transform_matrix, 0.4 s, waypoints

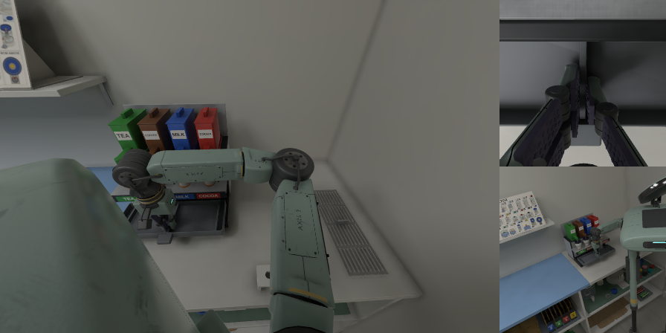R 278 459 63, 5 4 -100, 70 -71 0, 5. Base. Head 42 38. Camera 220 58 545, 59 53 -62, 67 -74 0
matrix: 0.710 0.702 0.046 0.278 0.701 -0.712 0.044 0.459 0.064 0.001 -0.998 0.063; gripper: 0.005
base: 0.000 0.000 0.000
head: 0.732 0.663

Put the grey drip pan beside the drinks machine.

matrix: 0.711 0.702 0.046 0.278 0.700 -0.712 0.047 0.459 0.066 -0.001 -0.998 0.041; gripper: 0.000
